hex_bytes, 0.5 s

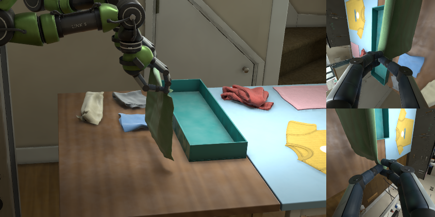R 20 515 1351, 66 74 12, 73 -67 13, 0, tips 0 -3 145, 12 9 148, -12 2 145. L -22 516 1572, 66 74 12, -73 67 -14, 0, tips 0 3 146, 12 -2 146, -12 -7 147. Base. Camera 788, 1 39 92, 100 -4 0

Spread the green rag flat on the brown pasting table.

800800800800800800FFF800800800800800800800800800800800800800800800FFF800800800800800800800800800800800800
